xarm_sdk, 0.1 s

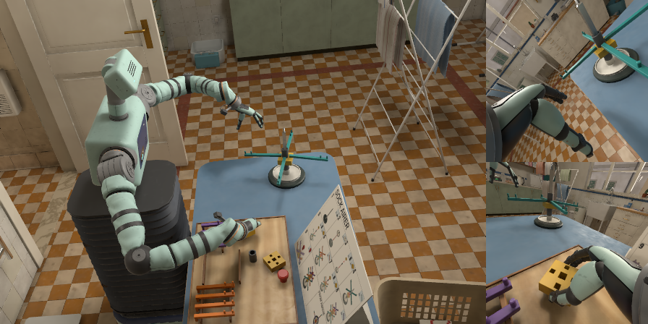R 462 -258 43, -24 51 -83, 90 44 0, 51, tips 13 8 104, 20 71 105, 6 71 105. L 505 241 150, 0 0 -100, -100 0 0, 81, tips 13 10 103, 18 -89 104, 3 -90 105. Base. Camera 556 -1429 1256, -5 79 -61, 99 -2 -10
right.set_servo_cartesian([462.0, -257.7, 43.2, 179.7, -34.1, 116.0])
right.set_gripper_position(533)
right.move_thumb(12.5, 8.0, 104.5)
right.move_index(19.7, 71.2, 105.3)
right.move_middle(5.8, 71.1, 105.0)
left.set_servo_cartesian([505.4, 241.0, 150.0, 179.8, 0.0, -90.0])
left.set_gripper_position(850)
left.move_thumb(12.7, 10.3, 103.3)
left.move_index(17.8, -89.0, 104.3)
left.move_middle(3.5, -89.5, 105.2)
base.move(0.0, 0.0, 0.0)

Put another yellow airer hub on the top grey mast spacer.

right.set_servo_cartesian([461.4, -257.6, 54.0, 179.7, -34.3, 116.1])
right.set_gripper_position(378)
right.move_thumb(12.5, 20.1, 103.5)
right.move_index(19.7, 66.2, 105.4)
right.move_middle(5.3, 63.6, 104.0)
left.set_servo_cartesian([505.3, 241.0, 150.1, 179.9, 0.0, -90.0])
